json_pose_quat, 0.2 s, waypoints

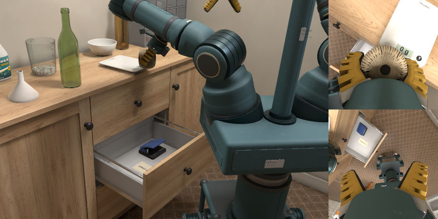R 554 41 749, 0 0 -100, 0 -100 0, 87. L 610 343 529, 19 52 -83, 94 -33 0, 73. Camera -774 430 957, 89 -11 -43, -11 -99 4
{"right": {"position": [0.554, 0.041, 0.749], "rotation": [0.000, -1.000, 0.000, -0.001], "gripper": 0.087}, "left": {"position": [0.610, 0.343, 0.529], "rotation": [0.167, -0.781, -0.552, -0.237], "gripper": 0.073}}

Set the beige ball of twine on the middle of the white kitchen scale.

{"right": {"position": [0.554, 0.042, 0.749]}, "left": {"position": [0.657, 0.371, 0.550], "rotation": [0.157, -0.806, -0.514, -0.249], "gripper": 0.064}}
